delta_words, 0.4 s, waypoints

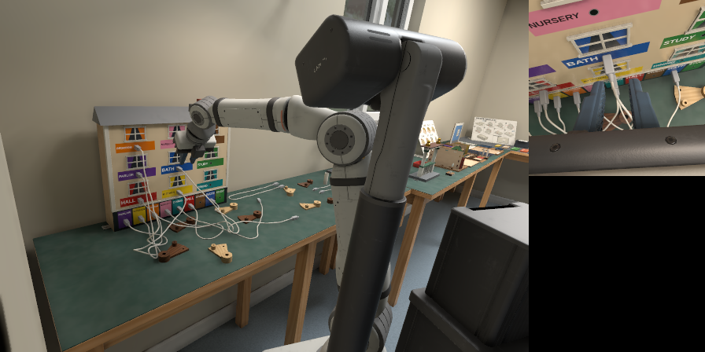R -222 264 875, -37 75 54, 83 0 56, 24. Base. Camera 1246, 3 32 95, 100 -9 0

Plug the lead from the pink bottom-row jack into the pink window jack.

R right 99 down 20 away 16 tipnear 3 cw 25 tipright 1 B500500500
